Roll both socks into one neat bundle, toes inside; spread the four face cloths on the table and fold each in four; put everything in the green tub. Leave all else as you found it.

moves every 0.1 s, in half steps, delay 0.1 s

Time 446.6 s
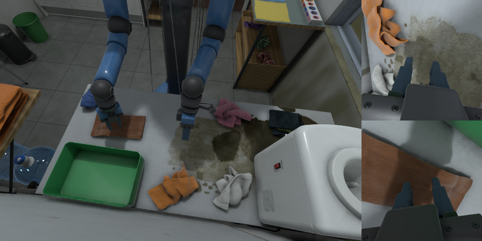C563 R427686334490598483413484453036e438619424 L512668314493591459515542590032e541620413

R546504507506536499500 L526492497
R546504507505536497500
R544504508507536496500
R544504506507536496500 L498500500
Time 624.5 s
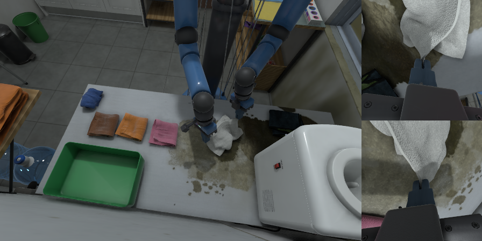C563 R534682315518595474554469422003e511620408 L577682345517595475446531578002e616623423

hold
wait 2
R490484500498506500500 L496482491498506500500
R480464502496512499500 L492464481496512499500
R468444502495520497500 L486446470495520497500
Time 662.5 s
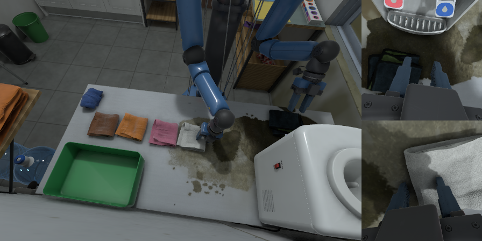C563 R533697322479598503404479516048e519633395 L626651336492585447401500516036e608642431

R492502502502500508484
R484502503503500516500
R486502503503500514500 L500500500
hold
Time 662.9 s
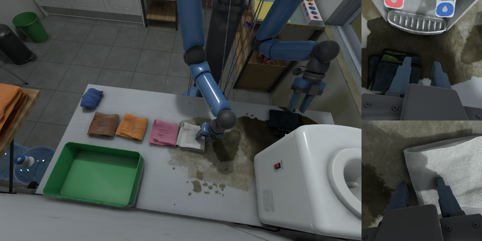C563 R531697322473596504405472516043e520633395 L626651336492585447401500516036e608642431

hold
hold
R500502500
L500500500
hold
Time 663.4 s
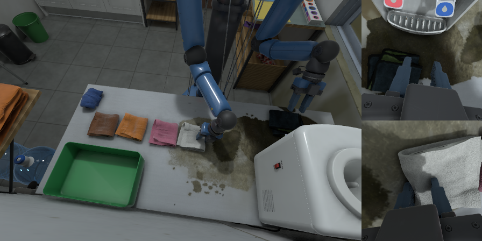C563 R531697322471596505406471516033e521633394 L626651336492585447401500516036e608642431

hold
R494502501500500512490
R488502502502500520490
R490504502503500516490
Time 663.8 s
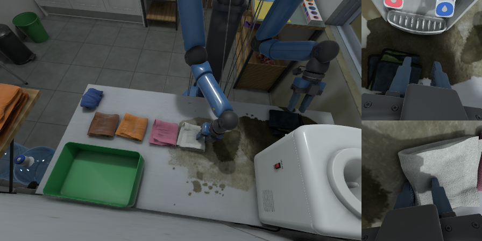C563 R530697322466594505407465516033e522632394 L626651336492585447401500516036e608642431

R494504501
R496504501500500500497
hold
hold
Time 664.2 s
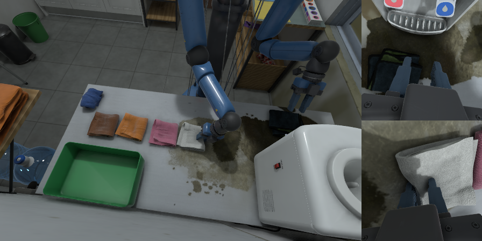C563 R529697322462592506409461515024e523631393 L626651336492585447401500516036e608642432

R498504500
hold
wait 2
R494504501502500508490
R490504502503500514490
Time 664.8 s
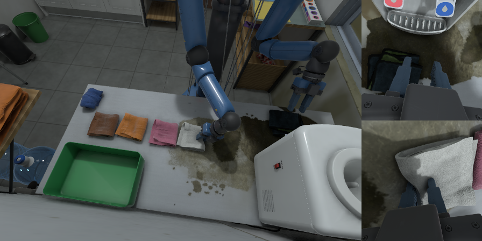C563 R529697322462592506409461515022e523631393 L626651336492585447401500516036e608642431

R494504501502500512492
R496504501501500504492
R496504501500500500492
hold
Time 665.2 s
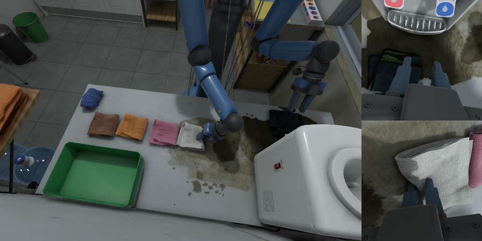C563 R528697323455589507412455515016e524630391 L626651336492585447401500516036e608642431

hold
R498504502500500500493
R498504502500500500493
R498506502502500500494
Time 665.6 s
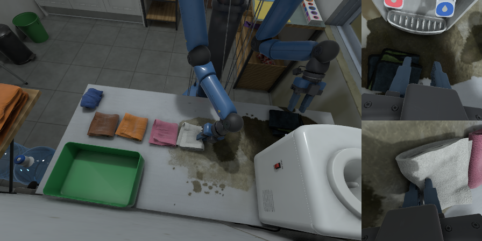C563 R528697322455589507412455515013e524630391 L626651336492585447401500516036e608642431

R498506502502500500494
R498506500500500500494
hold
R498504502500498498500
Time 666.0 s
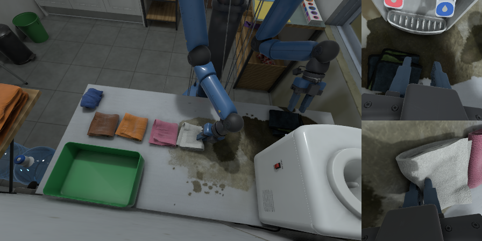C563 R528697322455589507412454515012e525630391 L626651336492585447401500516036e608642431

R496496501500498492500
R494486501499500486500
R492472500498502480500
R492460500497500474500
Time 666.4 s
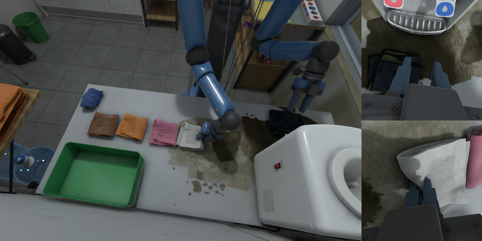C563 R527693322463593506408463515010e521632394 L626651336492585447401500516036e608642431

R490454500495498474500
R489454498495498474500
R487454494497496472500
R485456495497496474500
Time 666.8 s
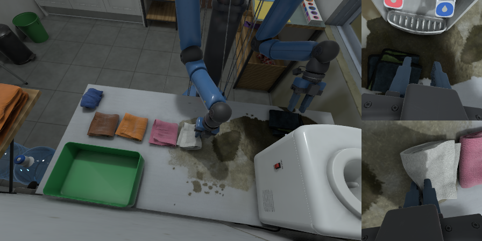C563 R525683322483599502403483514010e515635398 L626651336492585447401500516036e608642431

R487464494498496480500
R491474496499498484500
R495486497
R500496500
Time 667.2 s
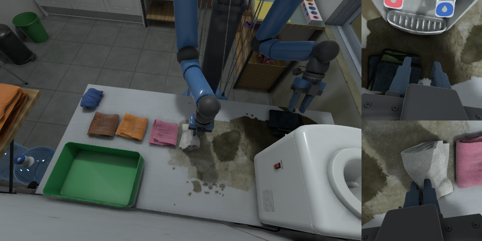C563 R523677321494600500401494513010e513635398 L626651336492585447401500516036e608642431

hold
hold
hold
R500500500500498498500
R500498500
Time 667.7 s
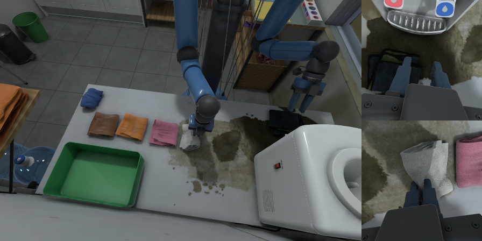C563 R523677321494600500401494513010e513635398 L626651336492585447401500516036e608642431

R497492496500492500500
R494484491500484500500
R491474485500476500500
R488466482500468500500
